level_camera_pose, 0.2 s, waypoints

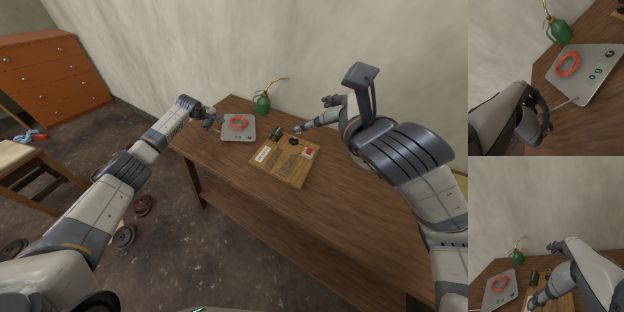R 194 219 332, -37 61 70, 74 -26 62, 96, tips 15 -12 123, 21 106 124, 4 106 125, -13 107 122, -28 104 102. L -112 439 568, -12 97 19, -38 13 -92, 0, tips 17 -38 106, 19 -52 108, 7 -45 63, -11 -43 56, -22 -42 51. Camera 512, 0 75 67, 100 0 0
R549555333463561570574474562096t500500500i500500500m500500500r500500500l500500500 L472610392488597519462513408000t500500500i500500500m500500500r500500500l500500500

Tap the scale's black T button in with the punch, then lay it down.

L466613391497599511472510405000t501489495i503514488
